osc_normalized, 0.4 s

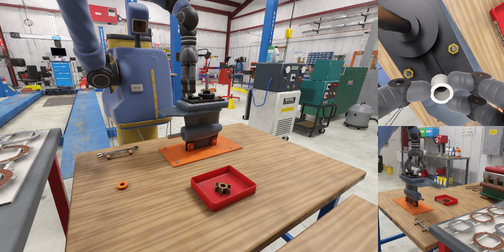R 588 55 274, 2 3 -100, 83 -56 0, 16, tips 0 -22 158, 15 17 160, -15 17 160. Camera 1212 -310 384, -81 48 -33, 50 87 2

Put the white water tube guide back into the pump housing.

[0.000, -0.004, -0.048, -0.054, 0.028, 0.000, 0.98, 0.000, 0.000, 0.000, 0.000, 0.000, 0.000, 0.000, 0.000, 0.000]
